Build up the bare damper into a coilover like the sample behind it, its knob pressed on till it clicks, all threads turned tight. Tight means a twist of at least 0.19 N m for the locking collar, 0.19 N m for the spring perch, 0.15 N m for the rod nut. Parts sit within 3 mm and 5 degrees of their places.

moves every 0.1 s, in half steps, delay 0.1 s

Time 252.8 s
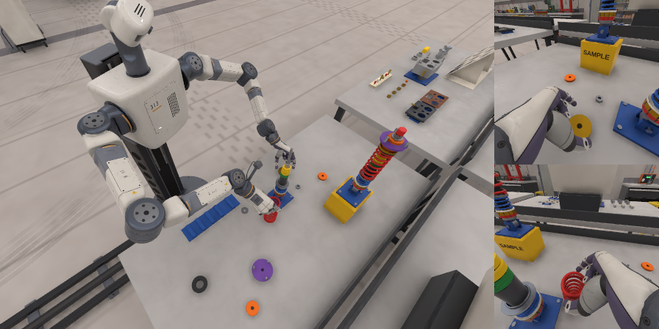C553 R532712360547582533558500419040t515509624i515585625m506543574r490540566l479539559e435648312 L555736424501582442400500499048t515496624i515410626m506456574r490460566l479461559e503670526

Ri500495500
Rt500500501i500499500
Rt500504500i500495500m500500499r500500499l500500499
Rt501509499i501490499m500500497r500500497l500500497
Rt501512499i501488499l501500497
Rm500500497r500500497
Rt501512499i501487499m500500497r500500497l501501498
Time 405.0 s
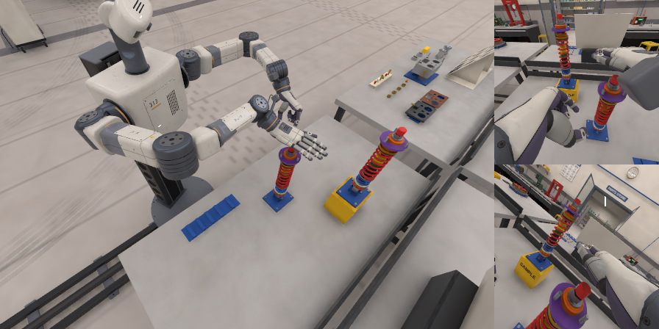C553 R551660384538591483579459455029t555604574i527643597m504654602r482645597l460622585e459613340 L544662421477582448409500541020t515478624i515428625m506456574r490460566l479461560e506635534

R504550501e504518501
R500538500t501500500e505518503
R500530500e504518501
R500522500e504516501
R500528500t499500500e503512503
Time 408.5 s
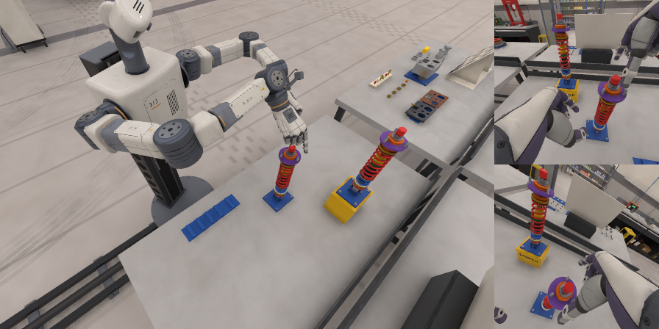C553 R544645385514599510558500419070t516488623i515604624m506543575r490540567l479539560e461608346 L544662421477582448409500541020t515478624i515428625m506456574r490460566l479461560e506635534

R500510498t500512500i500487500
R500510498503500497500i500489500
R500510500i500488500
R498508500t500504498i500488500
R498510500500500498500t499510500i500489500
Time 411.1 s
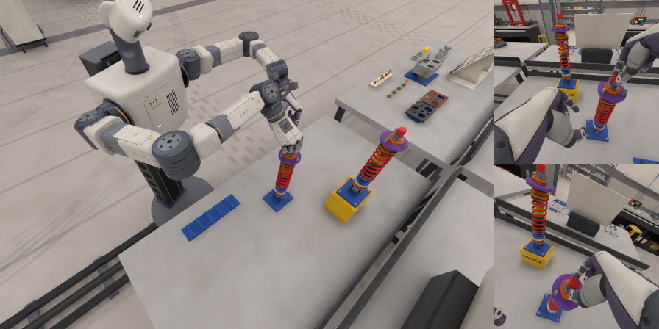C553 R544653385521597515558500419010t515530625i515566626m506543574r491540566l479539560e459613340 L544662421477582448409500541020t515478624i516428625m506456574r490460566l479461560e506634534

Rt501510497i502488497m500500497r500500497
Ri501488497m500500497l500500497
Rt500512497m500500497r500500497
Rm500500497r499500497l501500497
R498498500t501512497m500500497
Rt501511497m500500497r500500497l501501498
R498496500m500500497l500500498
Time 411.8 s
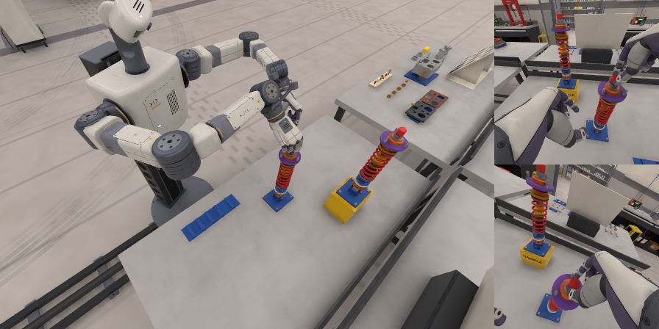C553 R544653385521597515558500419009t515530624i515564625m506544569r490540561l479539555e459613340 L544662421477582448409500541020t515478624i515428625m506456574r490460566l479461560e506634534

R500494500
Rm500500497r500501498l500500498
hold
hold
Rt501507498i501492498
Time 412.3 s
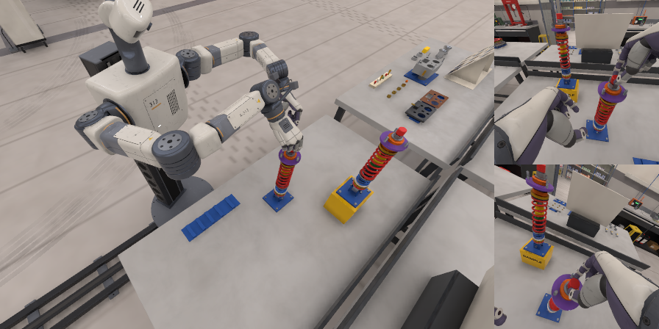C553 R544653385521597515558500419009t515530624i515564625m506544565r490541558l479540552e459613341 L544662421477582448409500541020t515478624i516428625m506456574r490460566l479461560e506634534

Rt500502500i500498500m500500501
Rt500499500i500502500r500500501l500500501
R498496500t500497500i500504500
Rt500493500i500506500m500500501
Rt500489500i500510500m500500502r500500502l500499503
Rt500492500i500507500l500499504
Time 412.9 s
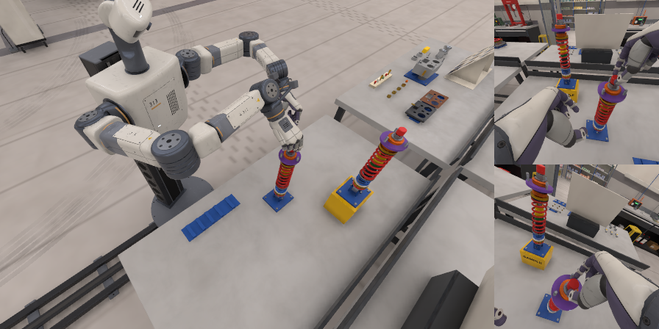C553 R544652385521597515558500419015t515526625i515568626m506544565r491541558l479540553e459612340 L544662421477582448409500541020t515478624i515428625m506456574r490460566l479461560e506634534

Rm500500506r500499506l500500503
Rm500500506l501500502
Rm500500506r499500504l501500502
hold
Rr500500501l500500502
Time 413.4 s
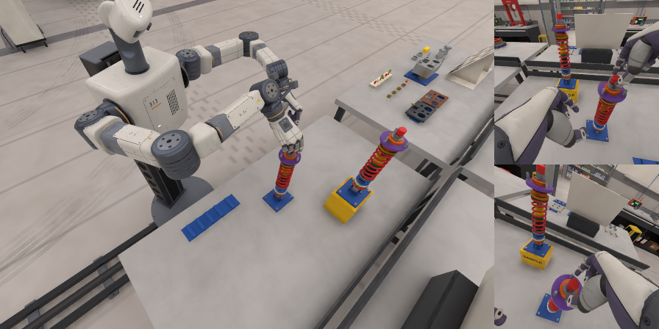C553 R544652385521597515558500419026t515518625i515575626m506543573r490540565l479539558e459612340 L544662421477582448409500541020t515478624i515428625m506456574r490460566l479461560e506634534

R497496497r500500501
R486480491
R472464479t500493500i500507500
R452458465t500486500i500514500
R433464450
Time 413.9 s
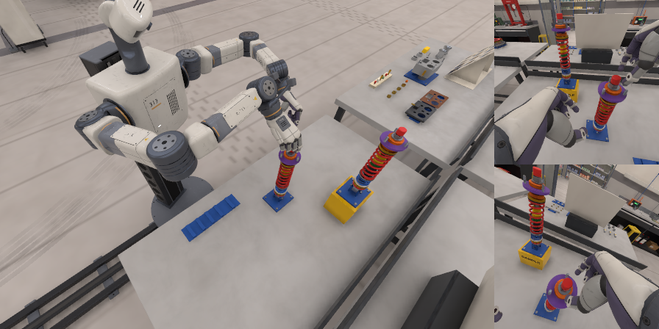C553 R541648383521597515558500419032t515515625i515579626m506544574r490540566l479539559e458611338 L544662421477582448409500541020t515478624i515428625m506456574r490460566l479461560e506634534

R412472436e434486420
R406482432e426490418
R423488442e435494434
R447492462
R475496482
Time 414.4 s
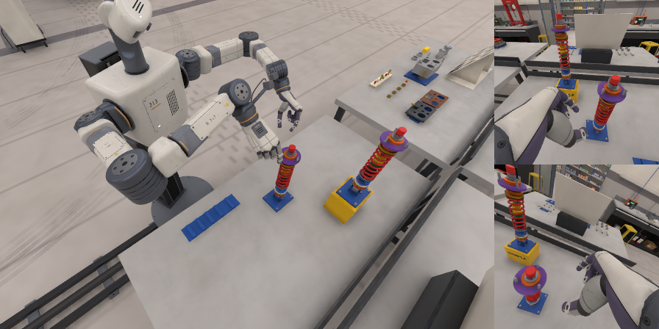C553 R521642368522596515558499419047t515504625i515589626m506544574r490540566l479539559e441608319 L544662420477582448409500541020t515478624i516428625m506456574r490460566l479461560e506635534

hold
hold
hold
hold
hold
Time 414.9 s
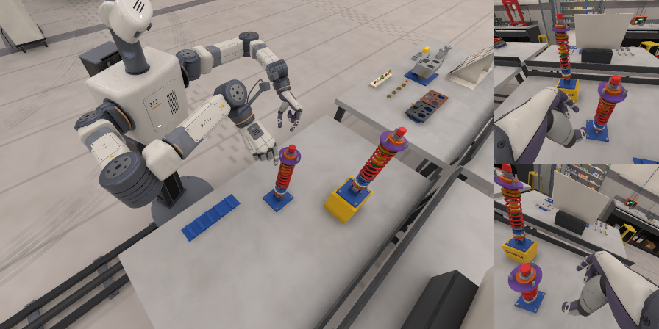C553 R520642367521597515558500419047t515504625i515589626m506544574r490540566l479539559e440608319 L544662421477582448409500541020t515478624i515428625m506456574r490460566l479461560e506635534

hold
hold
hold
hold
hold
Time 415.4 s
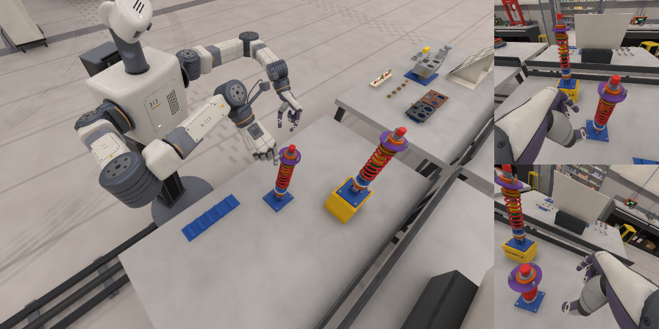C553 R520642367521597515558500419047t515504625i515589626m506544574r490540566l479539559e440608319 L544662421477582448409500541020t515478624i516428625m506456574r490460566l479461560e506635534

hold
hold
hold
hold
hold
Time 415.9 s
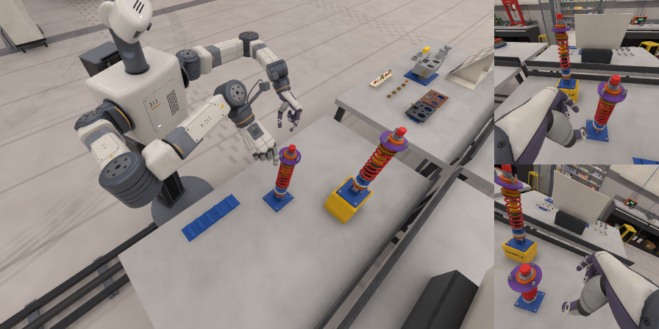C553 R520642367521597515558500419047t515504625i515589626m506544574r490540566l479539559e440608319 L544662421477582448409500541020t515478624i515428625m506456574r490460566l479461560e506635534

done
